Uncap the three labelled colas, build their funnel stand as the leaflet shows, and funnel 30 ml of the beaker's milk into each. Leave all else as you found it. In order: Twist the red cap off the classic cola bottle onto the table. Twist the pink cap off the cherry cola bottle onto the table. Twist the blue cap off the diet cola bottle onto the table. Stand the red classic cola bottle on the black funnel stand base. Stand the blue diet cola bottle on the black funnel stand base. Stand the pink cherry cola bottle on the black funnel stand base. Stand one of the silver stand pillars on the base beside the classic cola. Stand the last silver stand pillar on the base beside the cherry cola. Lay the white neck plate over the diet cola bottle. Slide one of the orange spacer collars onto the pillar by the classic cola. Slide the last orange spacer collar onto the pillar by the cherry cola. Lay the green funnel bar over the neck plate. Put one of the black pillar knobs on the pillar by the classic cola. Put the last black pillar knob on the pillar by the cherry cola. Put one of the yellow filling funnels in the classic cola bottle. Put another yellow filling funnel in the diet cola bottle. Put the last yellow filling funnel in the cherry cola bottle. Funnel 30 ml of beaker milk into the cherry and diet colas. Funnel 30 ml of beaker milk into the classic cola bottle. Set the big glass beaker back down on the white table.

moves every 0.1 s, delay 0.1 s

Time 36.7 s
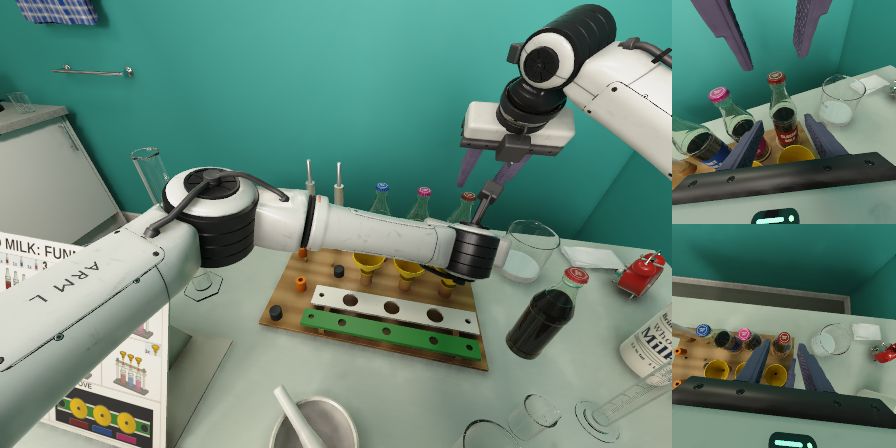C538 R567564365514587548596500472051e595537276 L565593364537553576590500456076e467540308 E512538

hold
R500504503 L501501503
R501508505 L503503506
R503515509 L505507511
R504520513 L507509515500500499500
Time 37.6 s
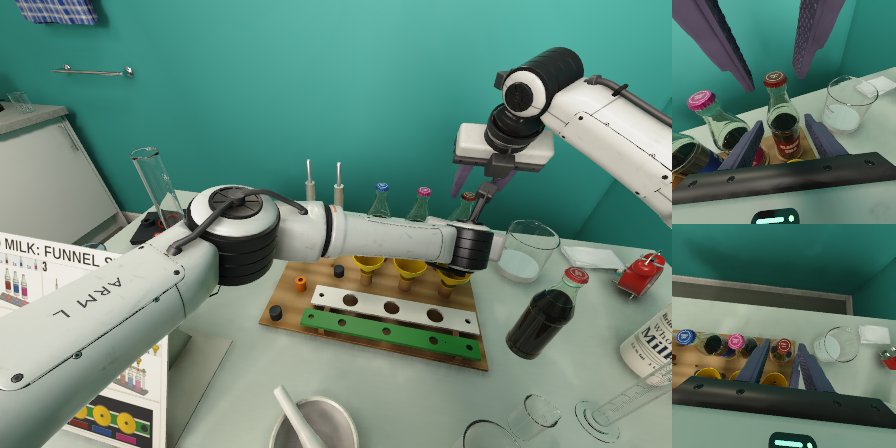C538 R569575372514587548596500472051e593541277 L569599373537553576590500456076e474545304 E512538

R500503501 L503505507
L502503504
hold
hold
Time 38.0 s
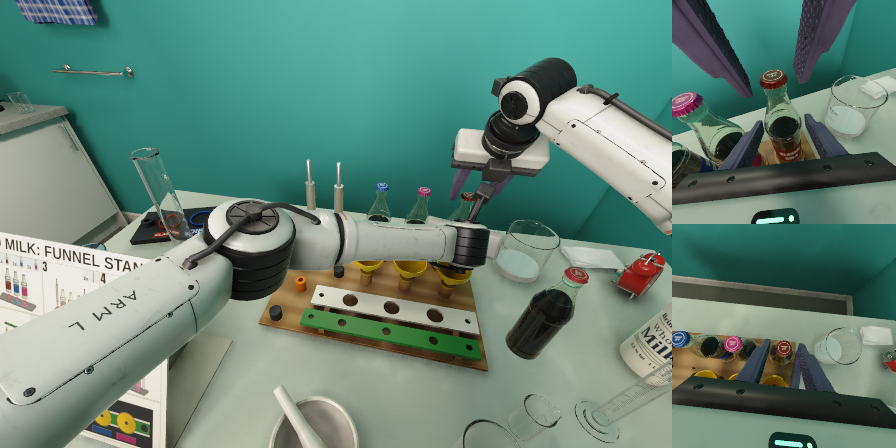C538 R569576373514587548596500472051e593542277 L571601376538553576590500456076e476547303 E512538

R500500500500500499468 L500500500500500500473
hold
hold
hold
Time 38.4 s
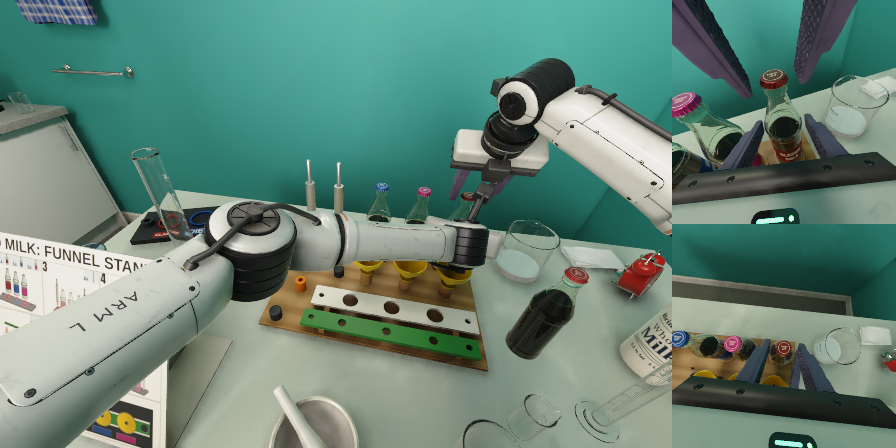C538 R569576373514587548596499472051e592542277 L571601376538553576590500456058e476547303 E512538

hold
hold
hold
hold
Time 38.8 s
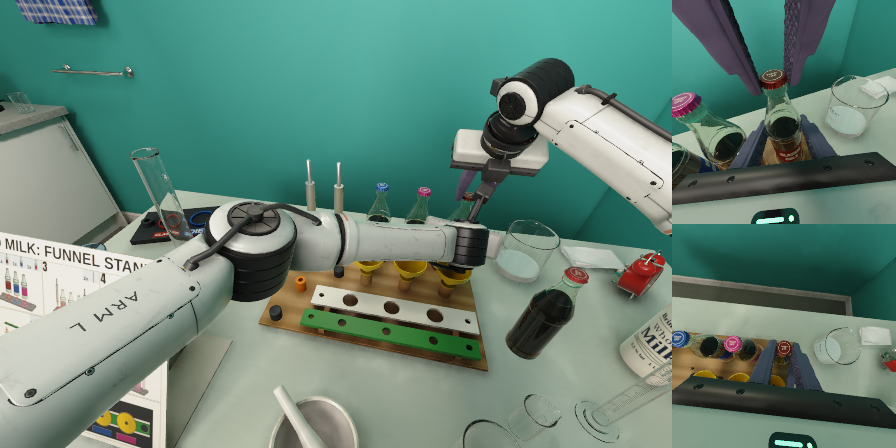C538 R569576373514587548596499472029e592542277 L571601376538553576590500456057e476547303 E512538

R500499500500497501500
R500499500500493500500
R499499500500486500500
R499499500500479500500
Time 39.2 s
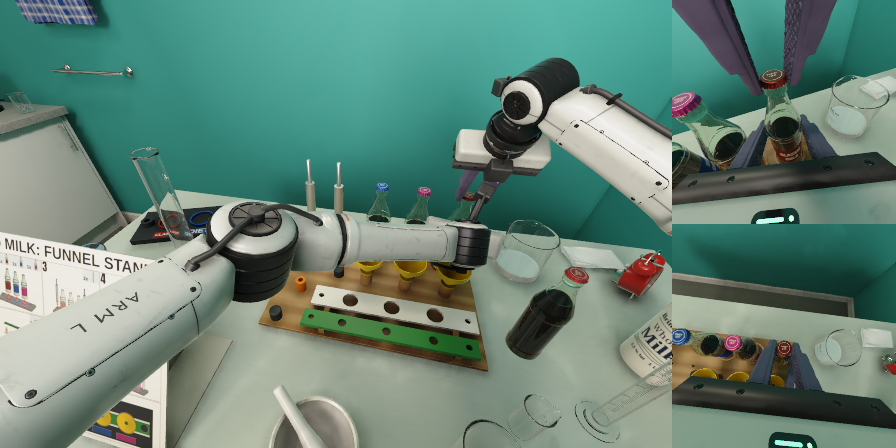C538 R569576373511587549598499479028e594542276 L571601376536553577590500457057e477547302 E512538

R499499501501475500500
R499500500500473500500
R499500500500473500500
R499500500500474500500
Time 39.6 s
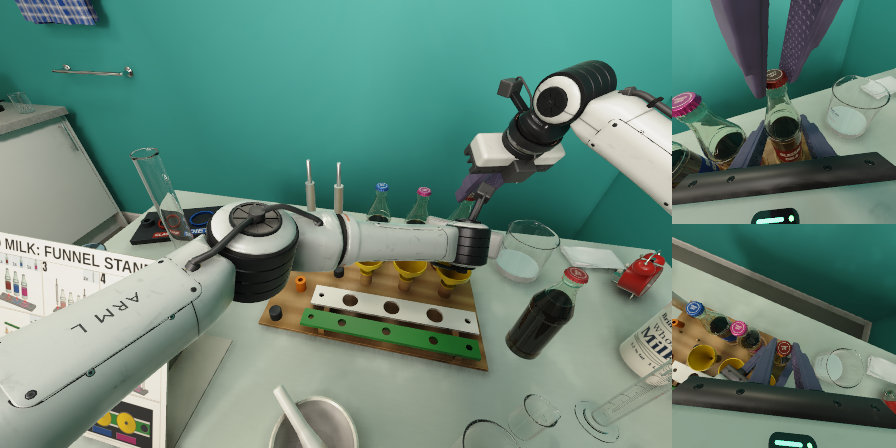C538 R569576373492587549599500516028e599544273 L571601376537553576590500457057e476547303 E512538

R499500500500475500500
R499500500500475500500
R499500500501475499500
R499500499501475499500
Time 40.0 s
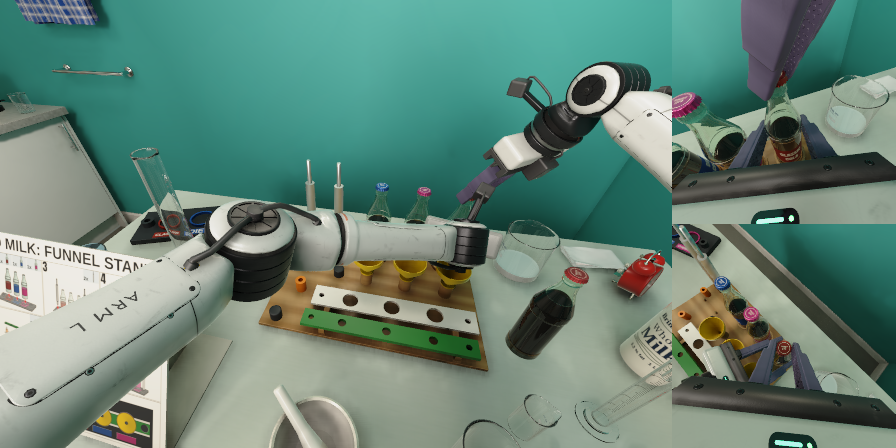C538 R568576373474587542585500552028e597542274 L571601376537553576590500456057e476547303 E512538

R499500499500476500500
R499500500500479500500
R499500500500485499500
R499501499500492499514
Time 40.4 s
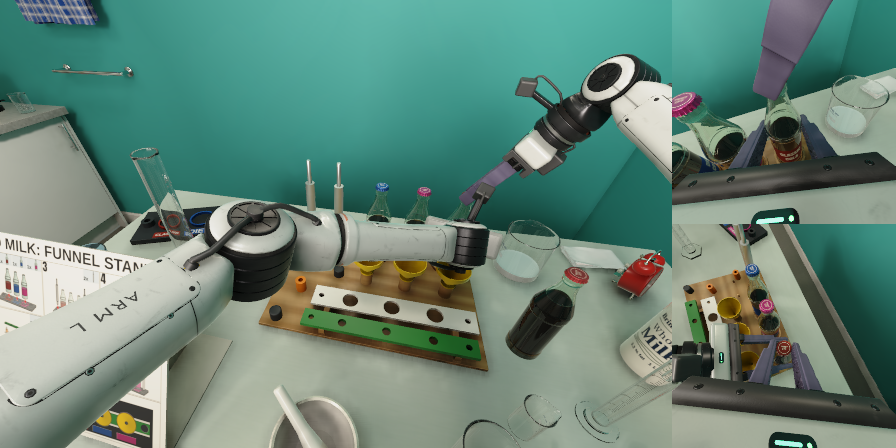C538 R568576372461586532563500578028e589537279 L571601376537553576590500456057e476547303 E512538

R500501499500497500500
R500501500500499500500
hold
hold
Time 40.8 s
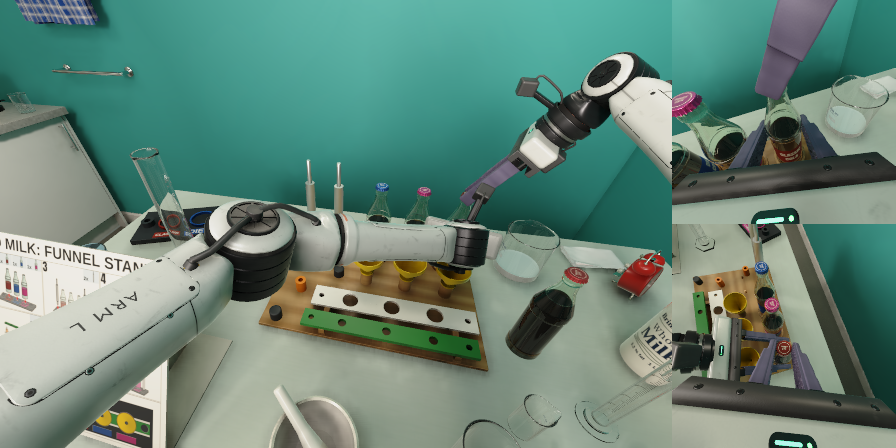C538 R568576372460587530559499581041e588536280 L571601376537553576590500456057e476547303 E512538

hold
hold
R501500500500502500500
R501500500500506500500
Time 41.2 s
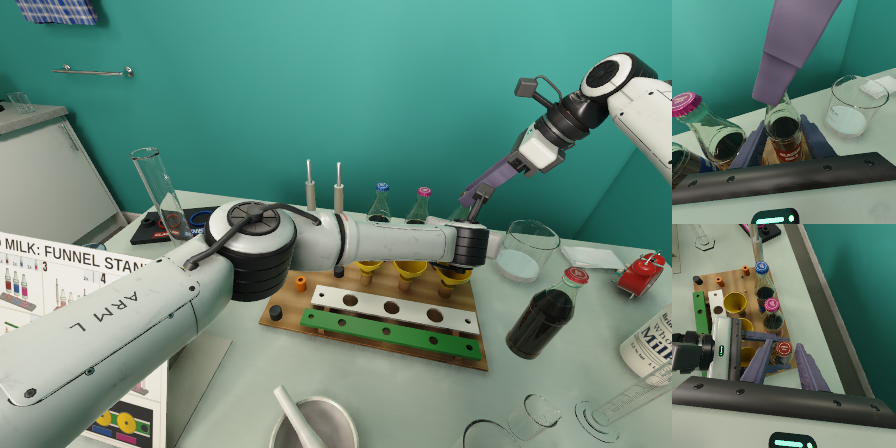C538 R568576372460587530559500580042e588536279 L571601376537553576590500456057e476547303 E512538

R501500500500513500500e519508491
R500499501500519500500
R500500500500522500500
R501500500500524501500
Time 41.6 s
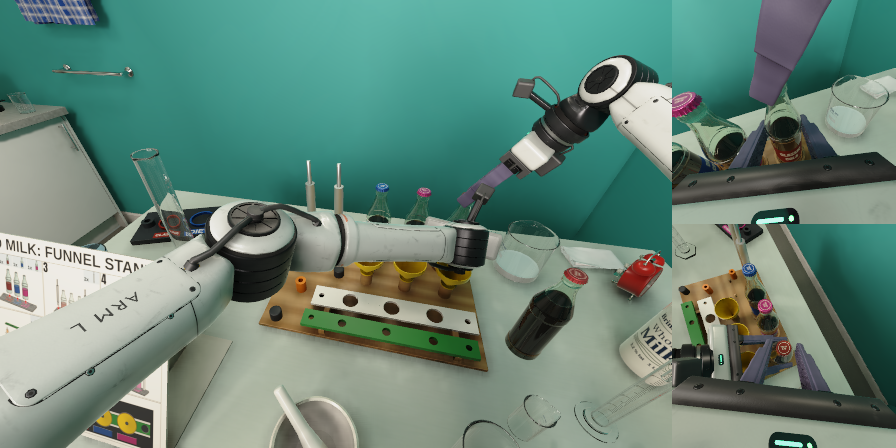C538 R568577373468587538576499565042e596541275 L571602376537553576590500456057e476547303 E512538

R501500501500525501500
R501500501500526500500
R500500500500526500500
R500501500500525501500
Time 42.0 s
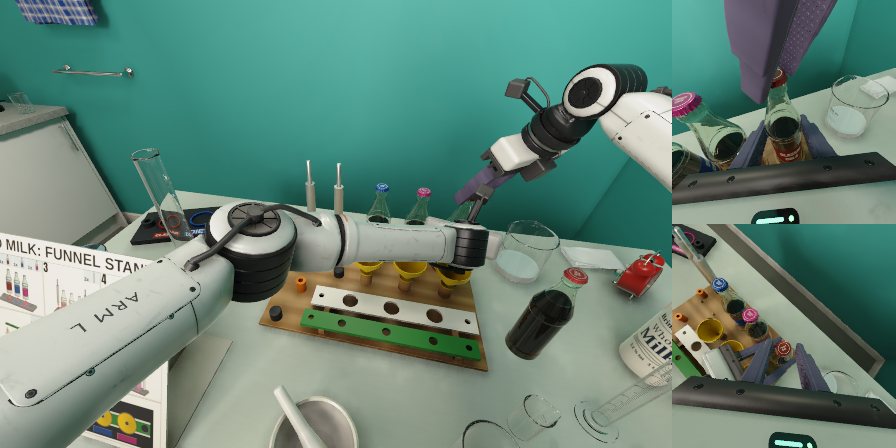C538 R568577373485587548595499531042e599543273 L571602376538553576590500456057e476547303 E512538

R501500500500525501500
R501500500500525500500
R501500500500524500500
R501500500500522500500
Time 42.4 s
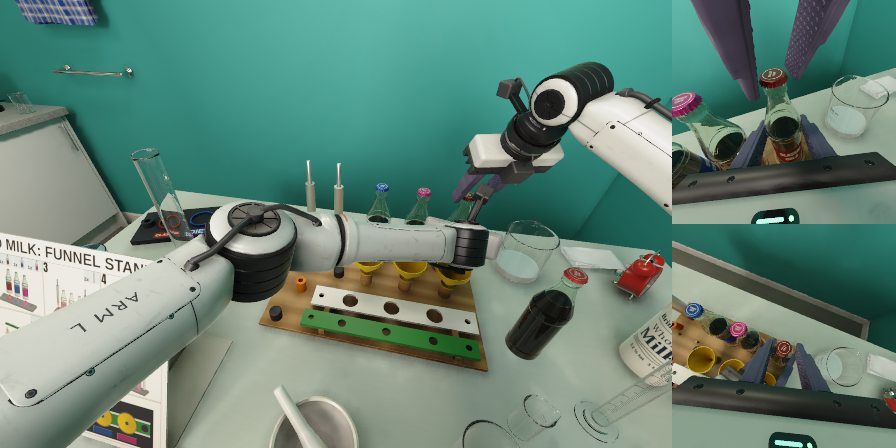C538 R569577373504586550600499494042e596543275 L571602376537553576590500456057e476547303 E512538

R501500500500516500500
R500500500500510501476
R500500500500505500500
hold
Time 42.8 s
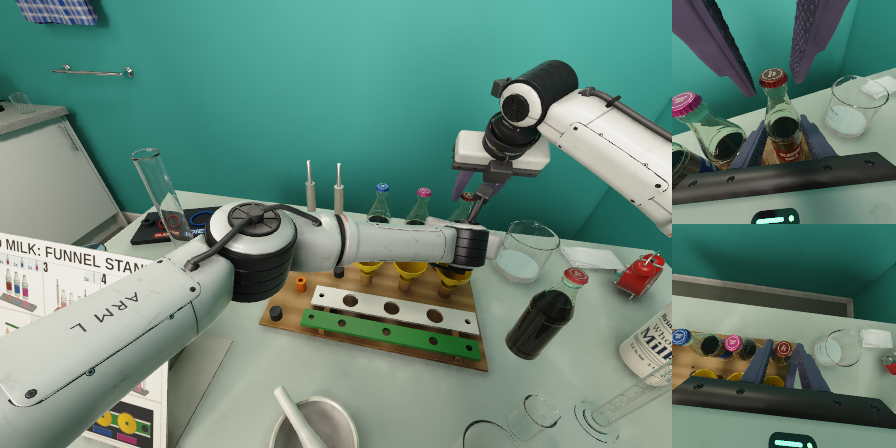C538 R569577373514586548596500472042e593542277 L571602376537553576590500456057e476547303 E512538

hold
hold
hold
hold
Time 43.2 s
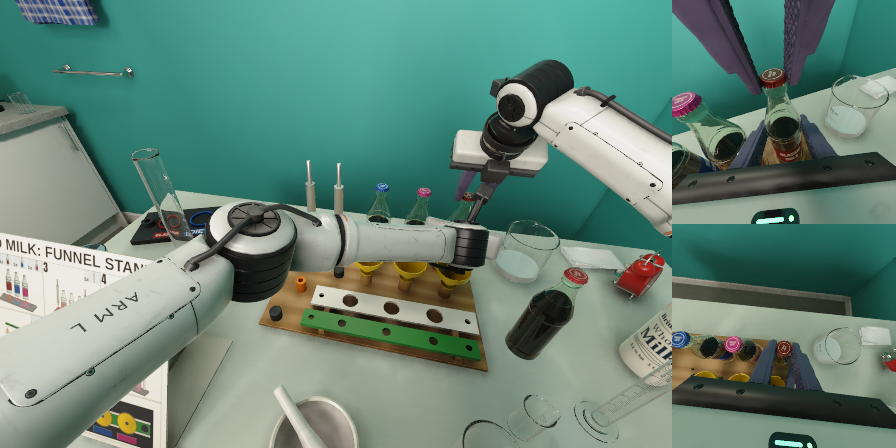C538 R569577373515586548596499472028e593542277 L571602376537553576590500456057e476547303 E512538

hold
R500500500500497501500
R500500500500492501500
R500500500500486500500
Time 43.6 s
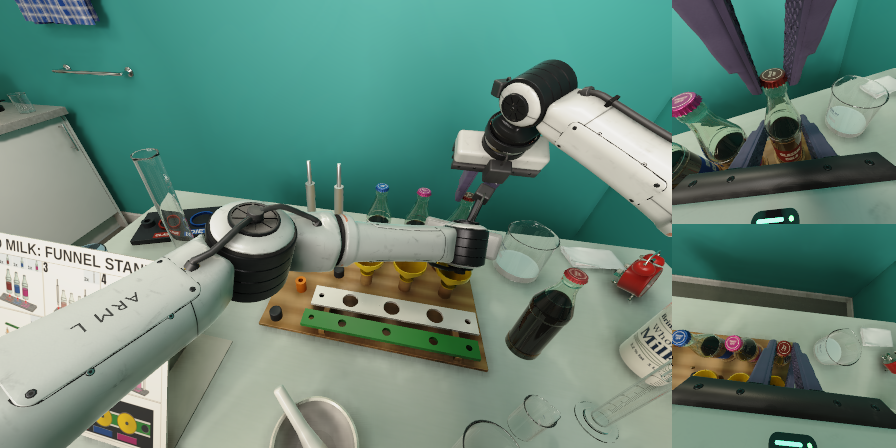C538 R569577373511586549597500477028e594542276 L571602376537553576590500456057e476547303 E512538

R500500500500480500500e512499494
R499500500500477500500
R499500500500475500500
R499500500500475499500
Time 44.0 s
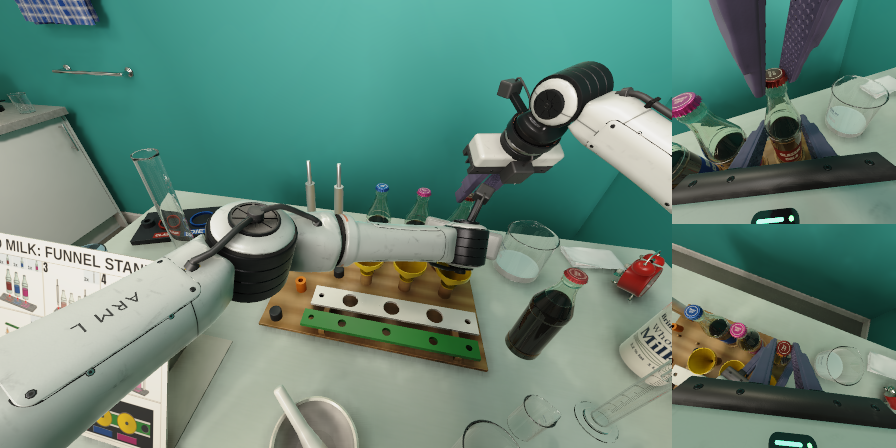C538 R569577373494586550599500511028e599543273 L571602376537553576590500456057e476547303 E512538

R499500500500475499500
R499500500500475499500
R499501500500475500500
R499501499500475499500
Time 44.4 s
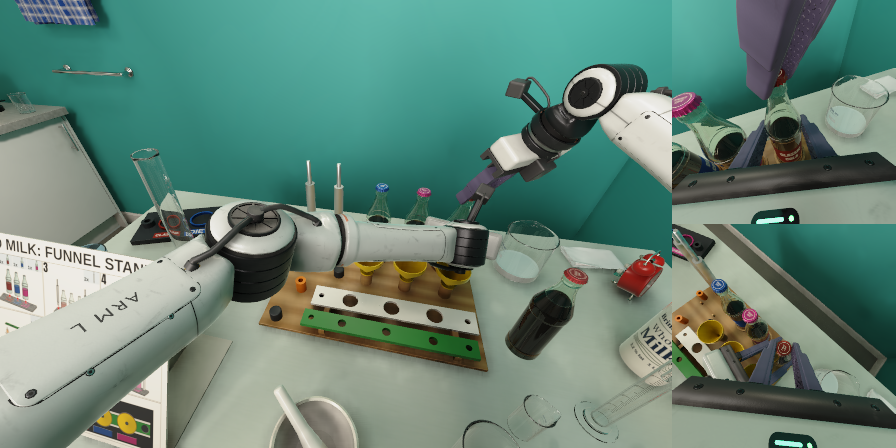C538 R568576373476586544588500548028e598543273 L571602376537553576590500456057e476547303 E512538

R500501499500475499500
R500501500500476499500
R500501500500479499500
R500501500500486499500
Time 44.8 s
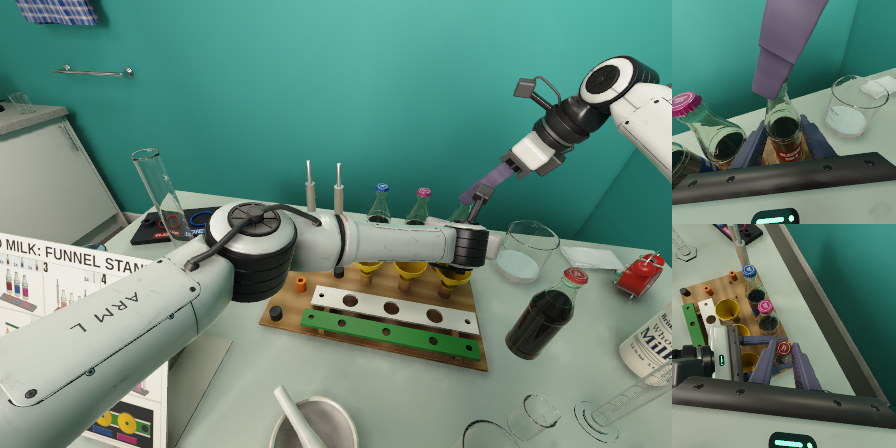C538 R568576372462587532565500576028e591538278 L571602376537553576590500456057e476547303 E512538

R500500500500492500500
R500497500500496500500
R500494500
hold
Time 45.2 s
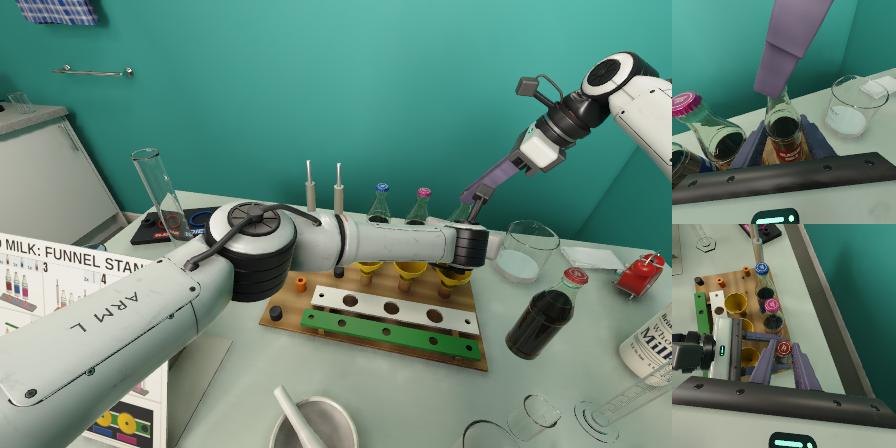C538 R568575372460587529559500581028e587535280 L571602376538553576590500456057e476547303 E512538

hold
hold
R500493500
R501486500
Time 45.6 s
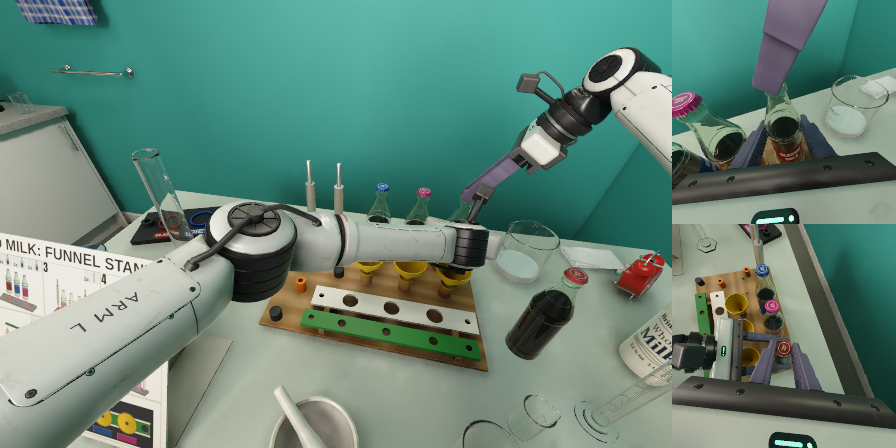C538 R568574372460587529559500581028e587534280 L571602376537553576590500456057e476547303 E512538

R505479499500502500500
R509475495500505500500
R515469487500509500500
R519466477500511500500e538500479
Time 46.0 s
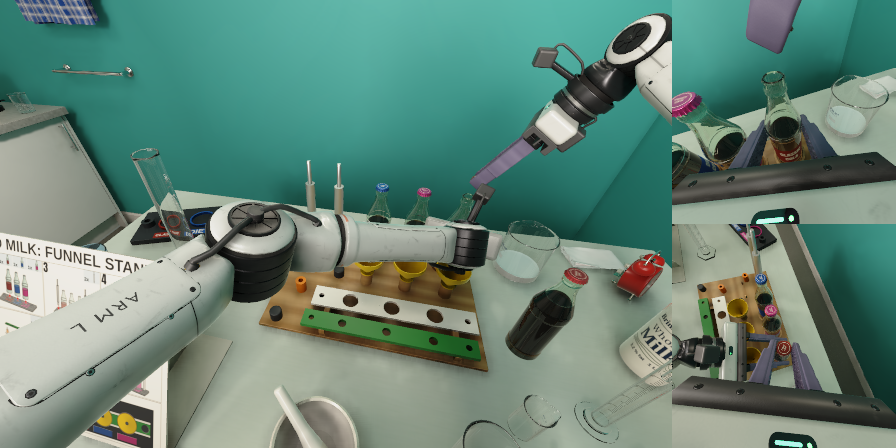C538 R572563369463587533565500576028e592531277 L571602376538553576590500456057e476547303 E512538

R517469468500510500500e541502474
R511476461500507500500e538505473
R503485456499504501500
R498492451499502501500
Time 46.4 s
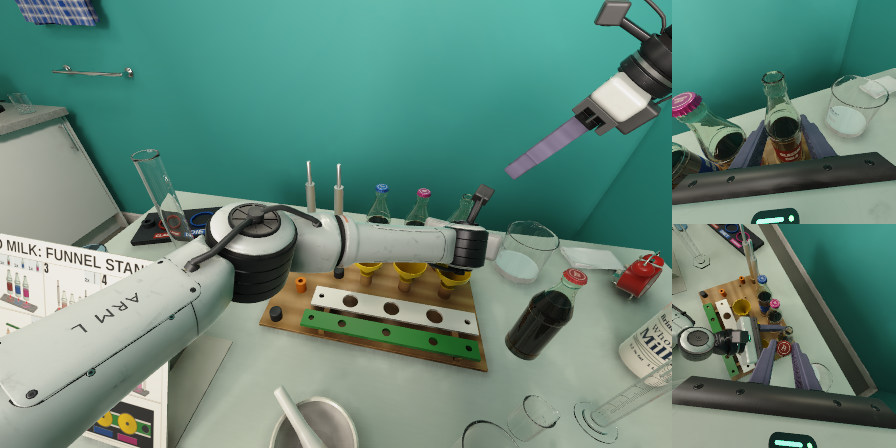C538 R577552353467587538574498567028e609534265 L571602376538553576590500456057e476547303 E512538

R492499448
R487505445499498501500
R482511446498496501500e522511469
R479516448498495501500
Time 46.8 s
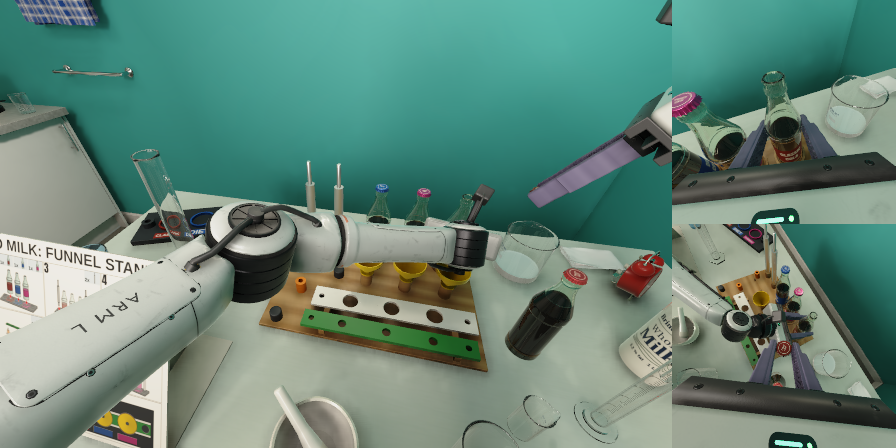C538 R571553330467586538574498568028e621539250 L571602376538553576590500456057e476547303 E512538

R476521451499493501500
R474524453499492501500
R472528456499492500500
R470531459499491500500
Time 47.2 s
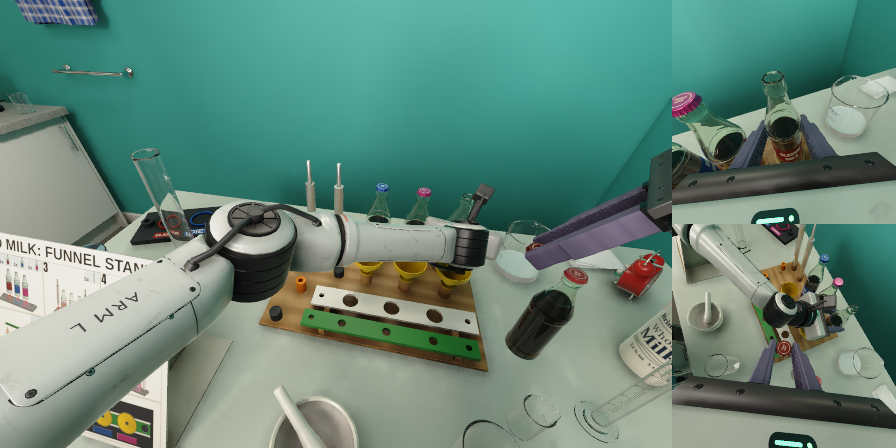C538 R560563309464587534567498574028e627545238 L571602376538553576590500456057e476547303 E512538

R468533462499491501500
R467535466499491501500
R467538471499491500500
R466540475499491500500
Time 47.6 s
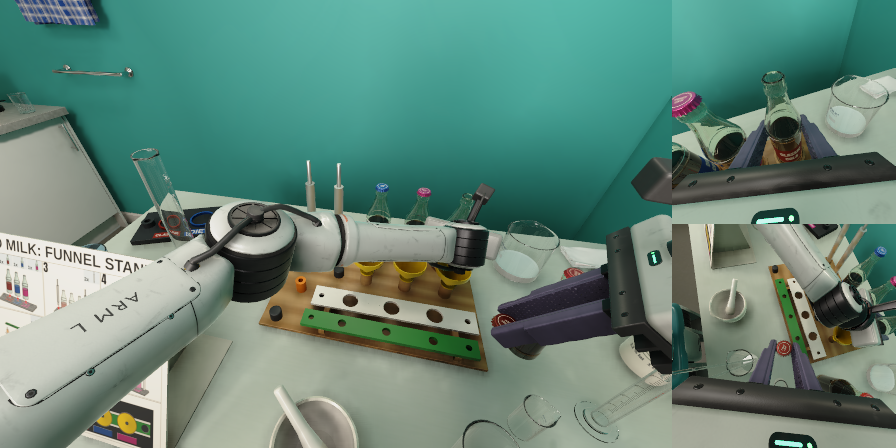C538 R546579294460587529557499582028e627550233 L571602376538553576590500456057e476547303 E512538

R466542481500491501500
R466544488500492501500
R466545497500493500500
R467544507500494500500e481526521
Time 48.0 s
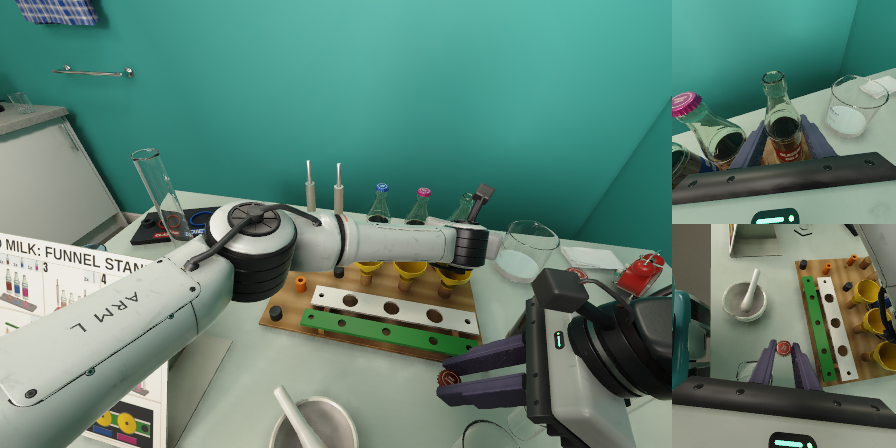C538 R530599289456587523546500589028e622562238 L571602376537553576590500456057e476547303 E512538

R471542519500496500500
R476539529
R483530535501501500500
R490522535501502500500
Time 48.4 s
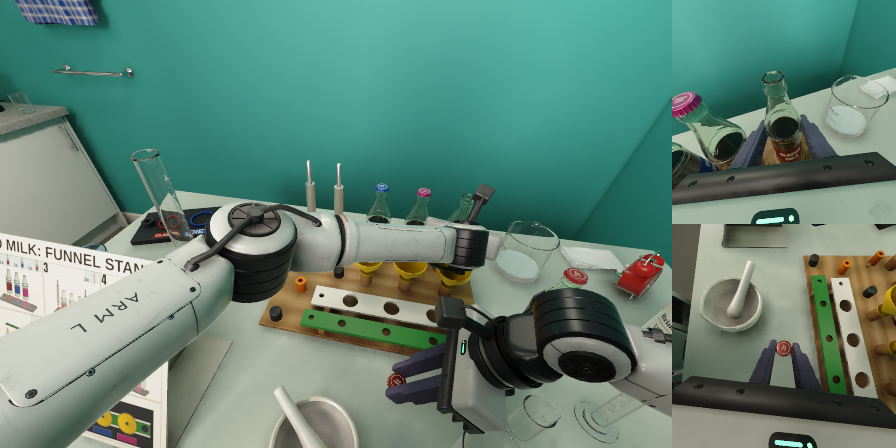C538 R519616300455587521543500590028e613572247 L571602376538553576590500456057e476547303 E512538

R497519524
R500519510
R501518503
R501515501500501500500
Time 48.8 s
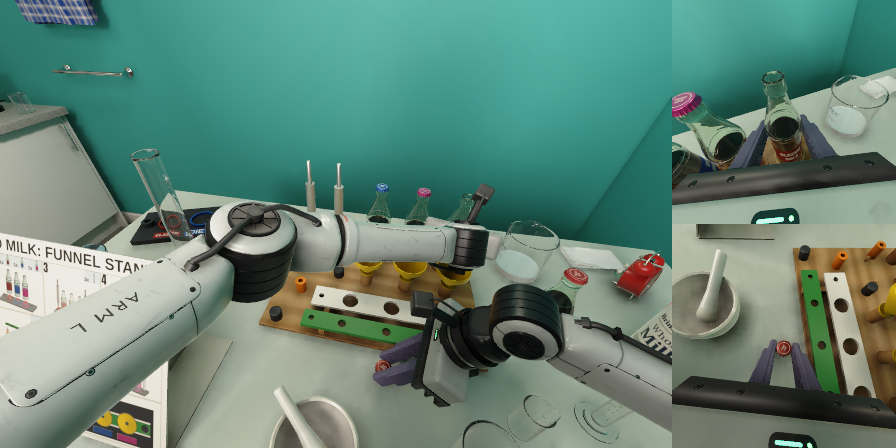C538 R518624306455587522544500590028e609575249 L571602376537553576590500456057e476547303 E512538

R501510500
R501505500
hold
hold
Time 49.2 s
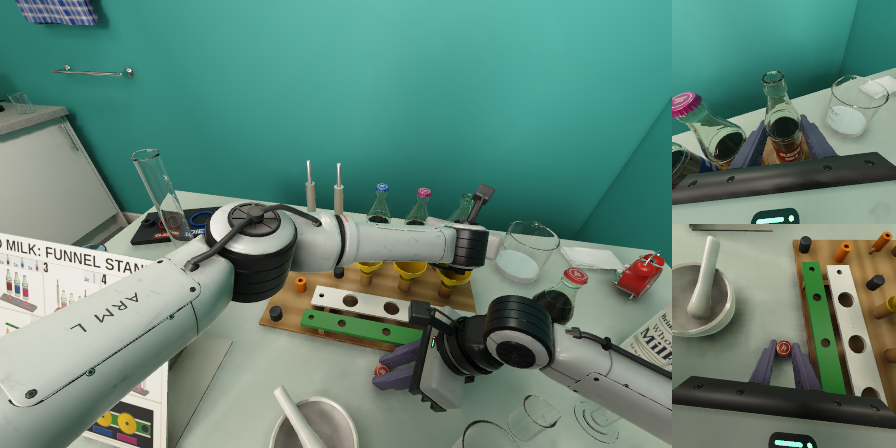C538 R518627306455587522544500590028e609576248 L571602376538553576590500456057e476547303 E512538

R500500500
hold
R500500500500500500514 L500500500500500500516
hold
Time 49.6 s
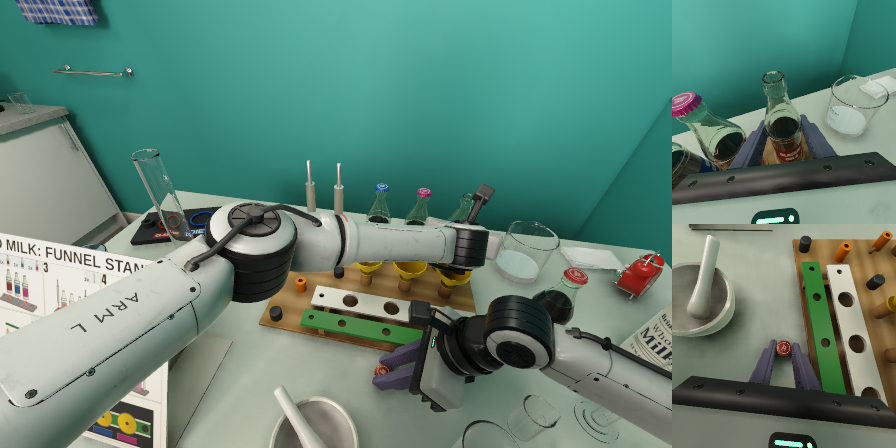C538 R518627306455587522544500590028e609576248 L571602376538553576590500456057e476547303 E512538

hold
hold
hold
hold
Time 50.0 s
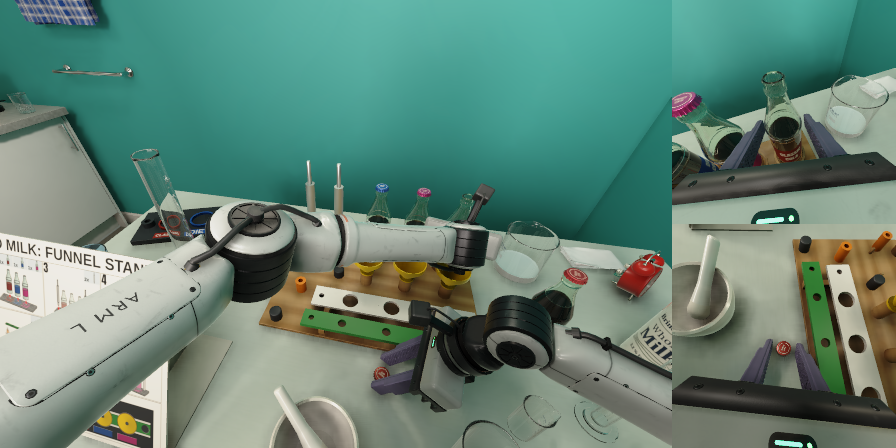C538 R518627306455587522544500590042e609576248 L571602376538553576590500456073e476547303 E512538

hold
hold
R500496500
R500491500
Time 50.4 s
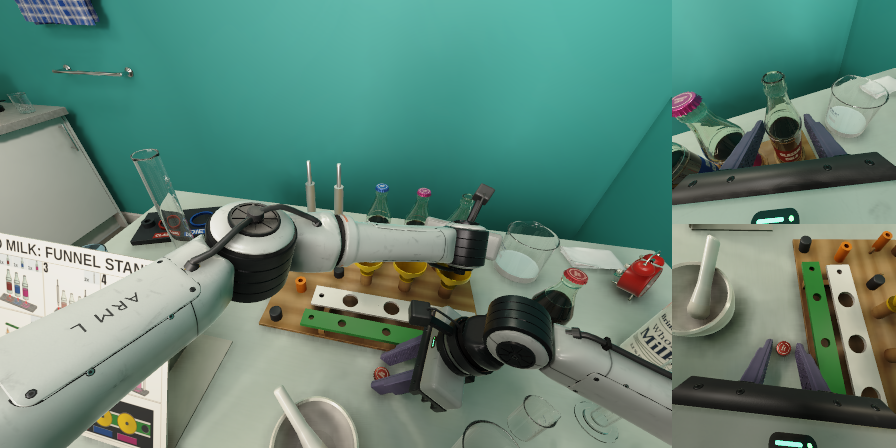C538 R518626306455587522544500590042e609576248 L571602376538553576590500456073e476547303 E512538

R500484500
R502480498500501500500
R513484489499505498500
R527490482498509497500
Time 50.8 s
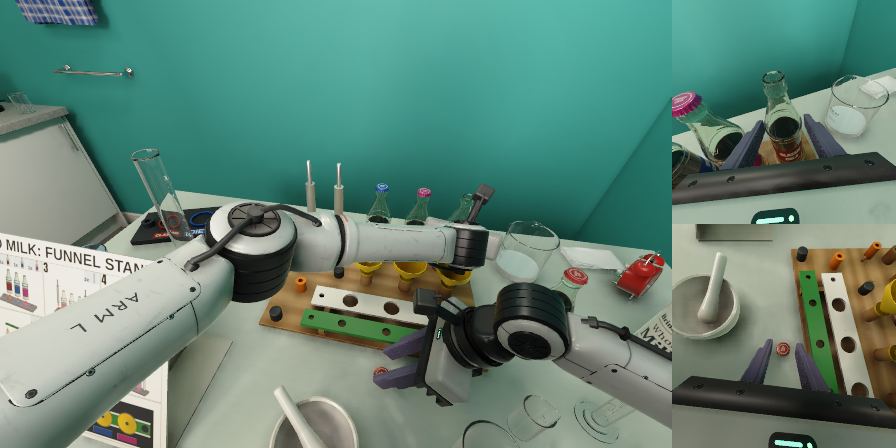C538 R521619304457587523547500588042e612573248 L571602376538553576590500456073e476547303 E512538

R541494487498512497500
R551496496498513497500
R553498498498512498500
R548498496498511498500
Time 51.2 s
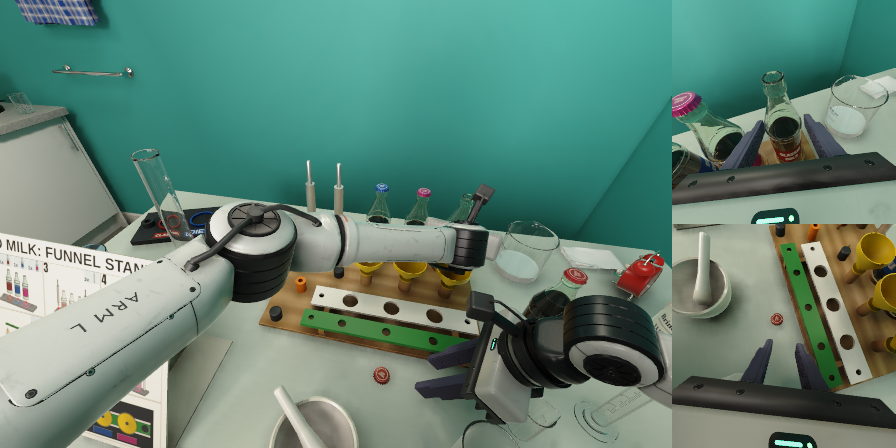C538 R542617300466590528563500578042e622566234 L571602376538553576590500456073e476547303 E512538

R534498495499508499500
R521499496500505499500
R510500498 L500500500
hold
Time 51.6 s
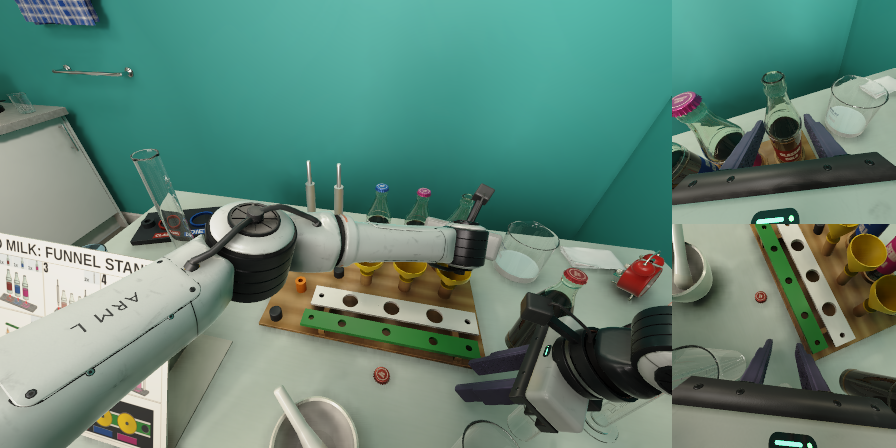C538 R552617298469590530569499572042e626562225 L571602376538553576590500456073e476547303 E512538

hold
L499497497
L497494493
L493491487
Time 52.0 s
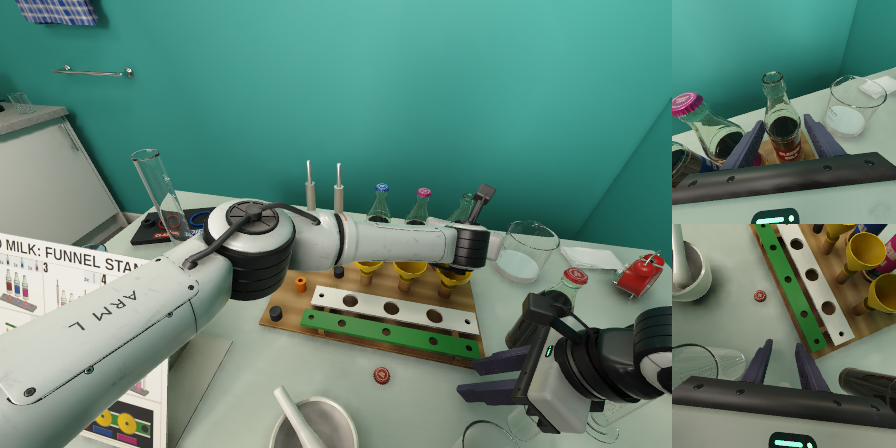C538 R552617298469590530569499572042e626562226 L570600375538553576590500456073e475546304 E512538

L491488481
L489484478
L486484477499499500503
L473486479498493501500
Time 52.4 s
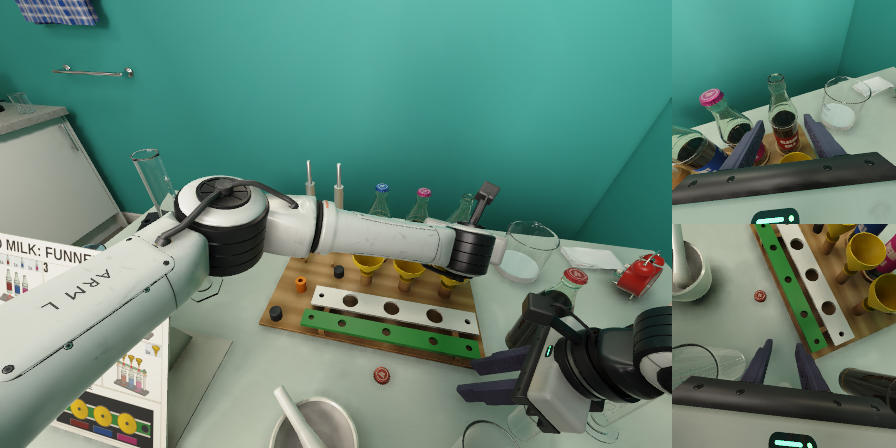C538 R552617299469590530569499572042e626562226 L565594365537553576590499456073e467541308 E512538

L460490485497487502500e482491507
Re501497501 L457498503499488501500e479499507
L461504520502492499500
R500500500 L474507521502496499500
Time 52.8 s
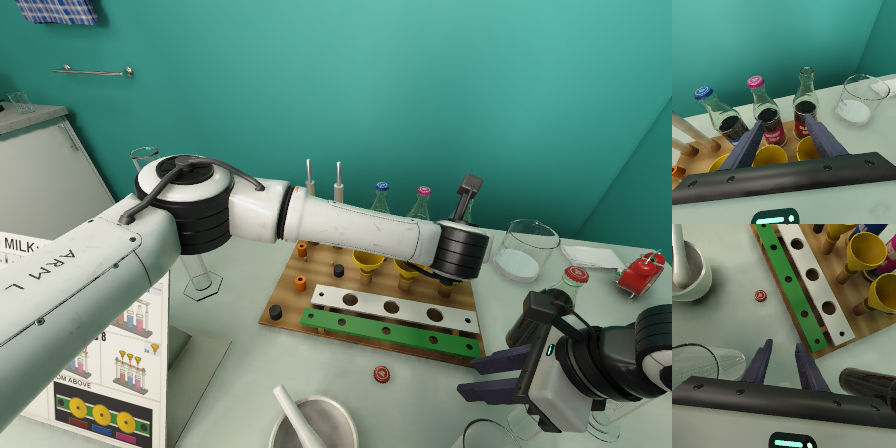C538 R552616299469590530569499572042e627561226 L548592366525553581596499471076e458539311 E512538

L488506513
L497502506
L499501502
hold
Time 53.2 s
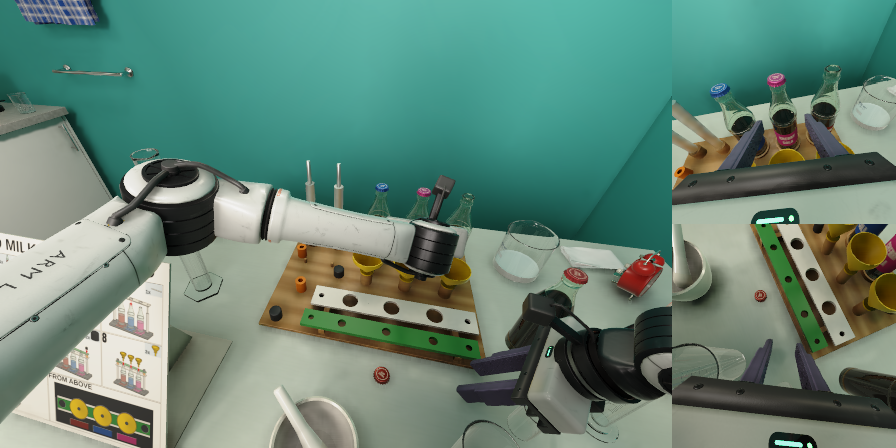C538 R552616298469590530569499572042e627561226 L545594370524553581596499472076e455539312 E512538

hold
hold
hold
R500492500
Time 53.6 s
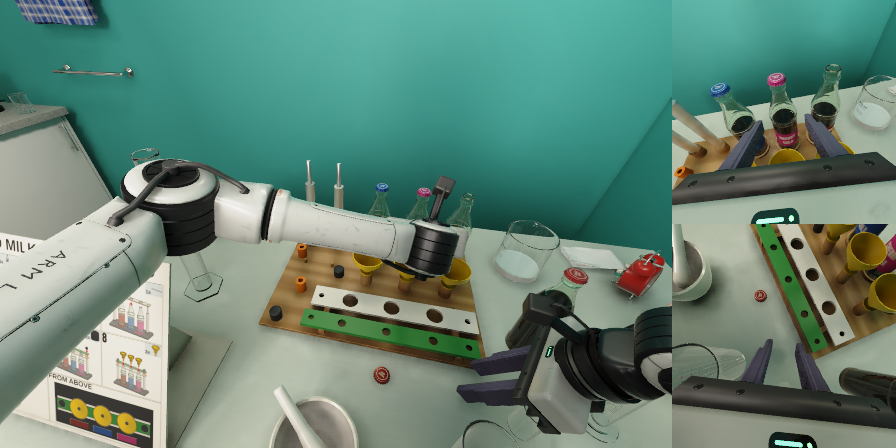C538 R552616298469590530569499572042e627561226 L545594370524553581596499472076e455539312 E512538

R500482500
R500467500500501500500
R500454500499502500508
R499446501499504500500
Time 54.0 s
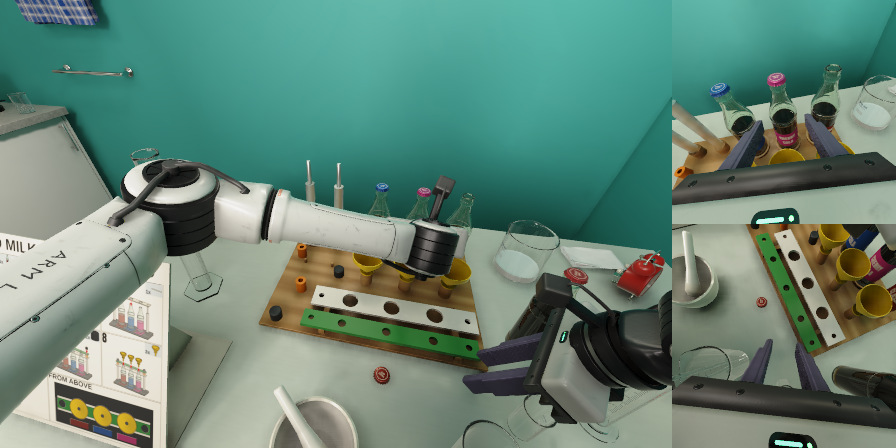C538 R552603298470590531570499571042e627557228 L545594370524553581596499472076e455540312 E512538

R499444502500505500500
R498443505500506500500
R497443508499507500500
R495445513499508500500
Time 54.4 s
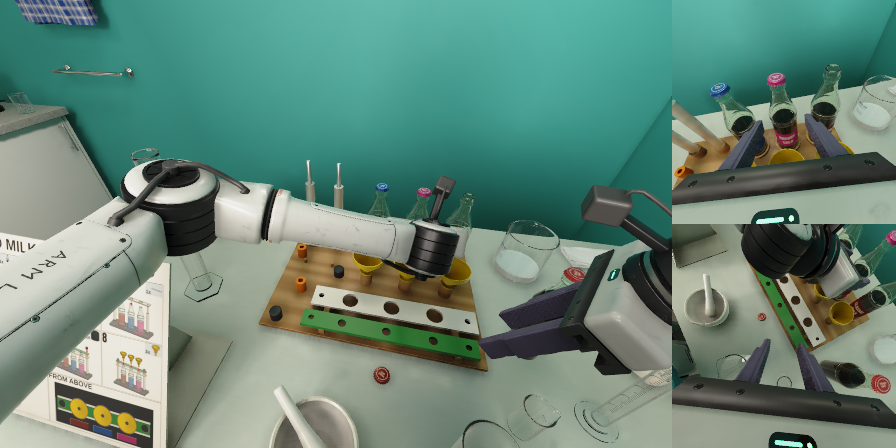C538 R552577300473591533577500564050e625549240 L545594370524553581596499472076e455540312 E512538

R494447518500510500500
R492450525499513499500e480469539
R490454532499516499500e477458535 Le499500500
R489463541499519500500e476454528
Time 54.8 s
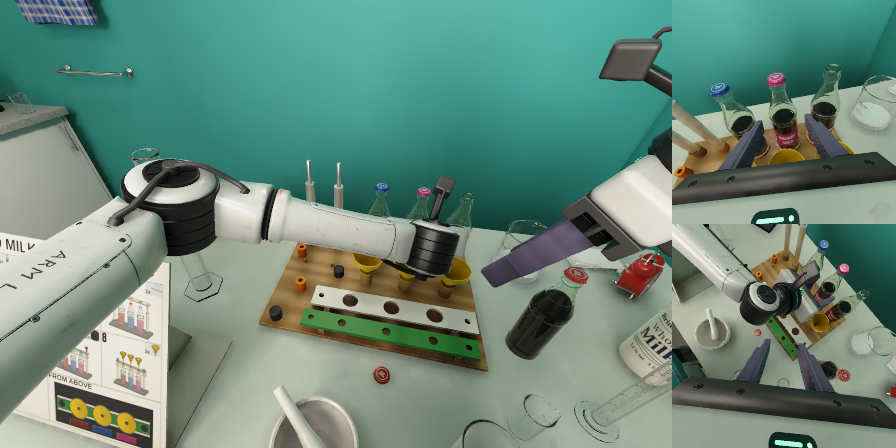C538 R548555311481591536588500548050e616534256 L545593370524553581596499472076e455539312 E512538

R489473548500521500500e472461526
R489485553501523500500e466473528
R489495556502524500500
R491505558503525500500
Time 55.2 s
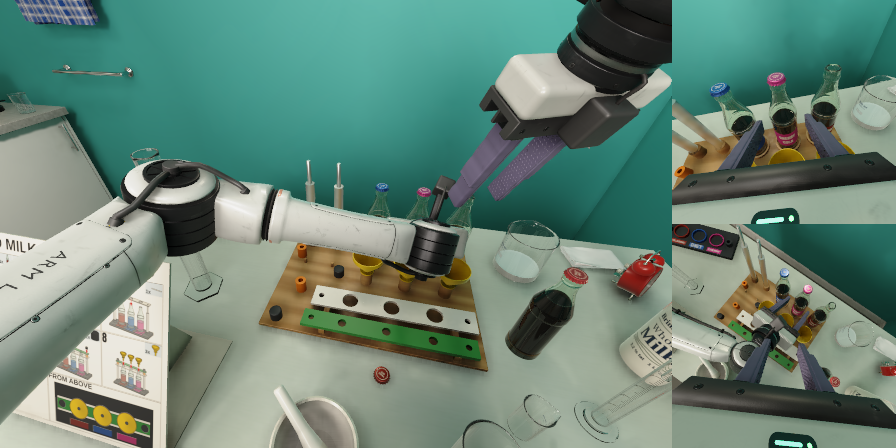C538 R544547334494592540599500515050e602521269 L545594370524553581596499472076e456539312 E512538

R493513557504525500500
R495519556505525500500
R498523554505525500500
R502528550506523499500
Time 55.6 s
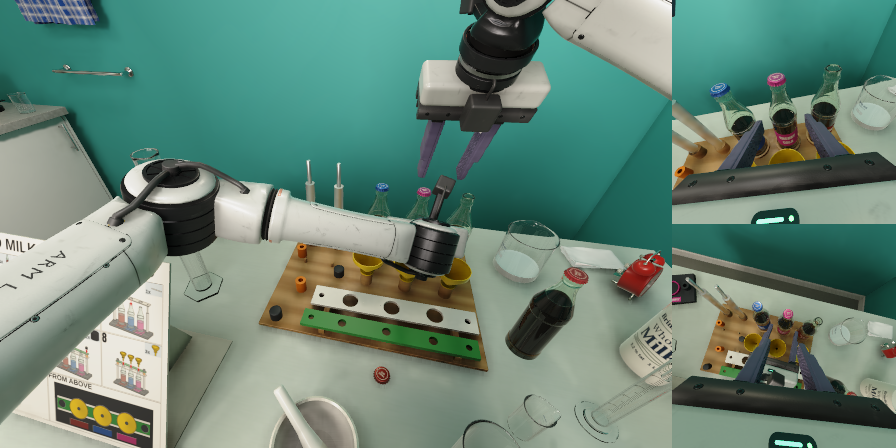C538 R542554358511590543597500476050e584520279 L545593369524553581596499472076e455539312 E512538

R505530543506520498500e469510512
R506525530505513499500e480508508
R505518517503506499500
R503511507502502500500
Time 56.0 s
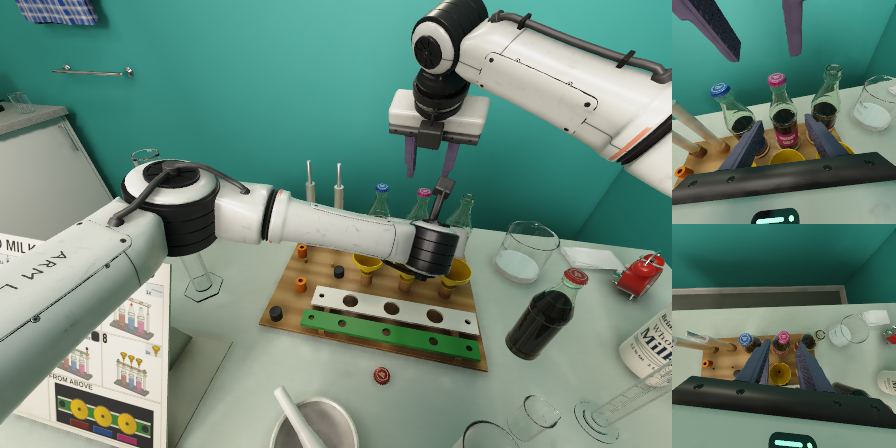C538 R544564371522587544590499456050e573524284 L545594370524553581596499472076e456540312 E512538

hold
hold
hold
hold
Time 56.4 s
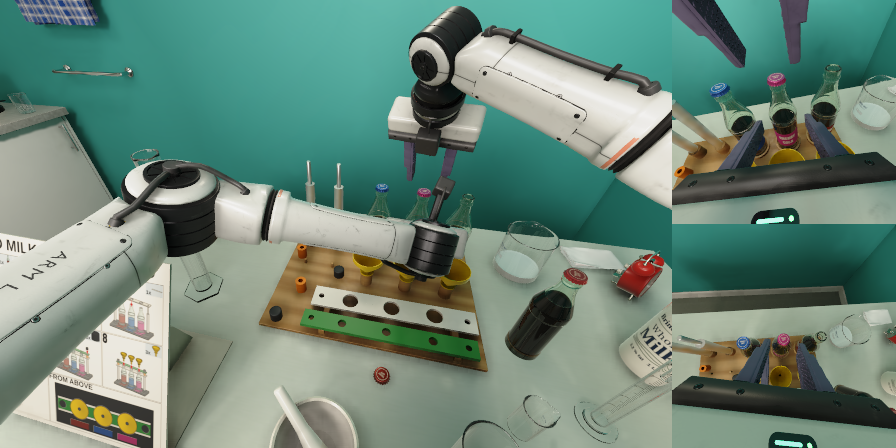C538 R544565372522586545590500456050e574525284 L545594369524553581596499472076e455540312 E512538

R501504502 L501502504
R502509505 L502505509500499501500
R503516508 L503510515
R503521510 L505514520
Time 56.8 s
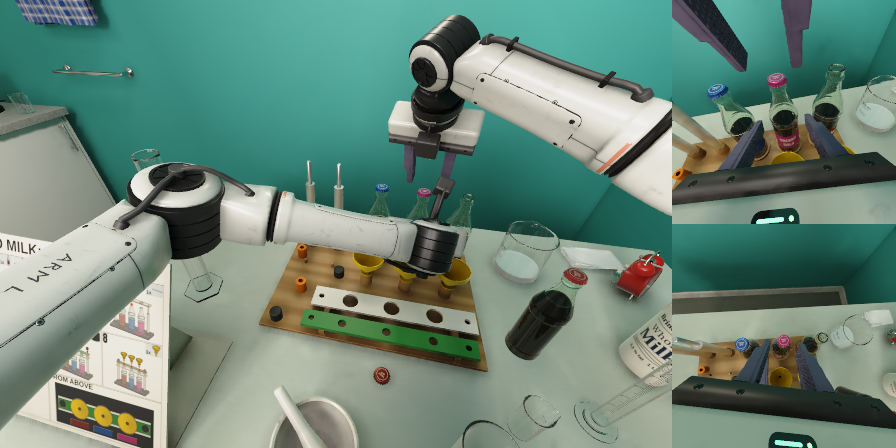C538 R545569374522587545590500456050e573527284 L546596373523553581596500473076e458541311 E512538

R504521511 L505514521
R504518510 L505511518
R503512506 L503507512
R501506503 L502504506
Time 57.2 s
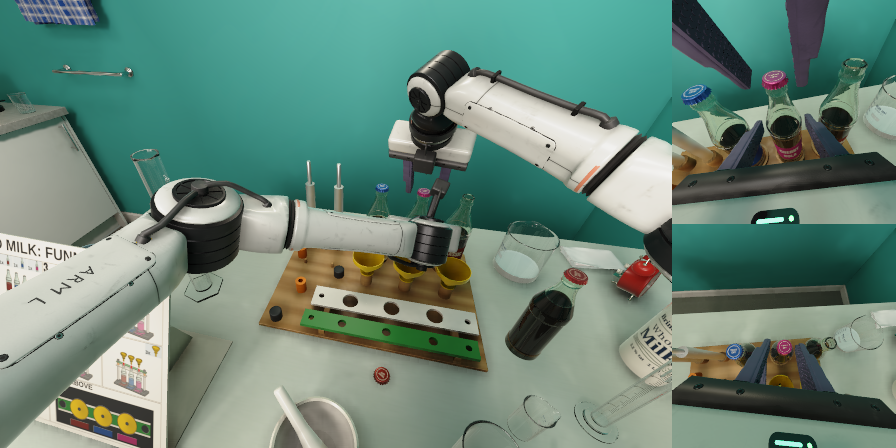C538 R547576378522587545590500456050e572531285 L547601381523553581596500473076e462545310 E512538

hold
R500501501
R500500501500500500468 L499500500501500500473
R500500500
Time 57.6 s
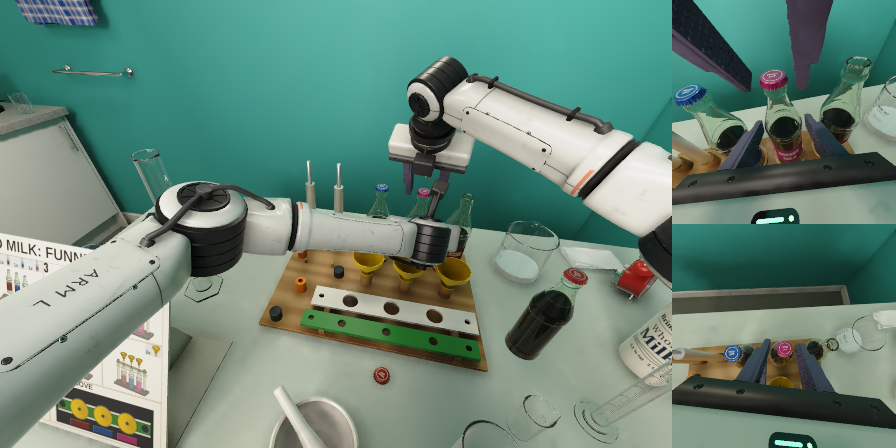C538 R547577378522587545590500456050e571531285 L548602382523553582596500472076e462545309 E512538

L500500500500500500500
hold
hold
hold
